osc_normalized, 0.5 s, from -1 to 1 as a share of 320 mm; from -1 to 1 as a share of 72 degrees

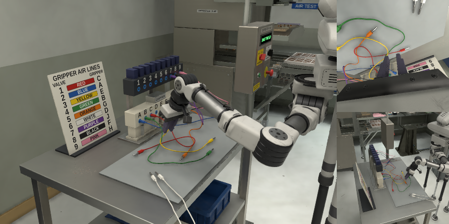R 735 124 153, 38 -23 -90, 53 85 1, 20. Base. Camera 346 1189 652, 32 -88 -35, -94 -34 0

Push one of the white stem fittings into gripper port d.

[-0.053, 0.329, -0.210, 0.005, 0.003, -0.085, 0.70, 0.000, 0.000, 0.000]
